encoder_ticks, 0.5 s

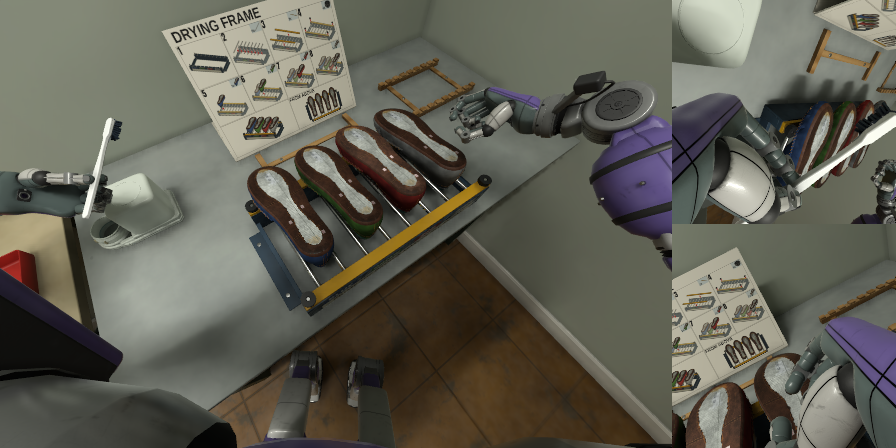R joints 53 50 -27 90 98 -53 20, 544 -182 192, -13 81 -57, 99 12 -5, 13, tips 17 27 107, 17 67 108, 6 44 74, -10 40 66. L joints 1 54 35 81 125 -102 70, 323 404 229, 7 -96 25, -33 21 92, 0, tips 15 -38 124, 22 -53 125, 3 -52 124, -12 -51 121. Torso joints 468. Base. Head 6 63. Camera 132 6 536, 45 5 -89, 10 -100 0
2649,2615,1736,3069,3166,1443,2276,13,17,27,107,17,67,108,6,44,74,-10,40,66,2057,2667,2451,2967,3475,886,2850,0,15,-38,124,22,-53,125,3,-52,124,-12,-51,121,468,0,0,2048,2113,2764

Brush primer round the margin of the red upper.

2649,2615,1737,3069,3166,1442,2276,13,17,27,107,17,67,108,6,44,74,-10,40,66,2353,2789,2126,2841,3403,868,2665,0,17,-73,105,19,-29,113,4,-45,121,-11,-47,119,467,0,0,2048,2113,2764
